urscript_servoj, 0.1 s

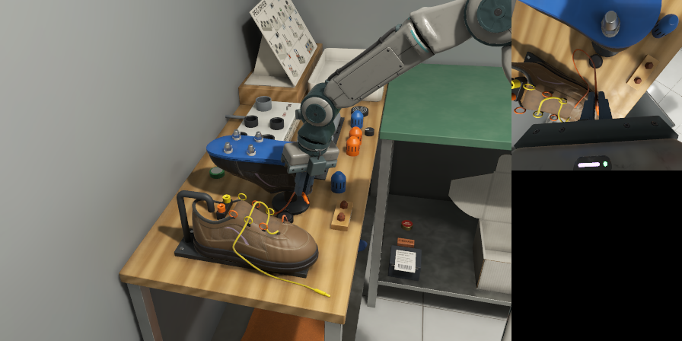R joints 17 34 17 100 -15 36 46, 626 -33 144, 21 0 -98, -59 -79 -13, 6. Torso joints 561. Camera 184 746 786, 49 -68 -55, -83 -55 -6
servoj([0.2883, 0.5872, 0.3030, 1.7443, -0.2653, 0.6321, 0.8016])
rq_move(240)
set_torso([0.561])

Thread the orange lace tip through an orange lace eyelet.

servoj([0.1847, 0.5624, 0.2024, 1.7383, -0.2306, 0.6097, 1.0580])
rq_move(255)
